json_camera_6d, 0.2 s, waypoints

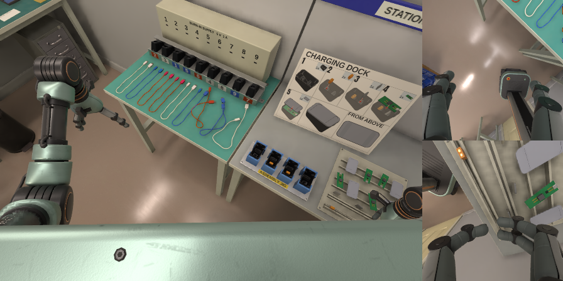R 564 287 719, 6 58 81, 81 -50 31, 12, tips 0 -15 129, 12 15 131, -12 14 130. L -367 -55 706, 0 48 88, 100 -1 1, 126, tips 0 75 145, 12 -74 147, -12 -74 147. Base. Camera 1645, 0 -47 -88
{"right": {"position": [0.564, 0.287, 0.719], "rotation": [-0.589, -0.637, 0.498, 0.806, -0.505, 0.308], "gripper": 0.012, "thumb": [0.000, -0.015, 0.129], "index": [0.012, 0.015, 0.131], "middle": [-0.012, 0.014, 0.130]}, "left": {"position": [-0.367, -0.055, 0.706], "rotation": [-0.015, -0.879, 0.476, 1.000, -0.013, 0.006], "gripper": 0.126, "thumb": [0.000, 0.075, 0.145], "index": [0.012, -0.074, 0.147], "middle": [-0.012, -0.074, 0.147]}, "base": [0.000, 0.000, 0.000]}

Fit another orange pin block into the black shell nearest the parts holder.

{"right": {"position": [0.606, 0.318, 0.709], "rotation": [-0.590, -0.641, 0.491, 0.806, -0.503, 0.311], "gripper": 0.012, "thumb": [0.000, -0.015, 0.129], "index": [0.012, 0.015, 0.130], "middle": [-0.012, 0.014, 0.130]}, "left": {"position": [-0.367, -0.054, 0.706], "rotation": [-0.014, -0.879, 0.477, 1.000, -0.014, 0.005], "gripper": 0.126, "thumb": [0.000, 0.075, 0.145], "index": [0.012, -0.074, 0.147], "middle": [-0.012, -0.074, 0.147]}, "base": [0.000, 0.000, 0.000]}
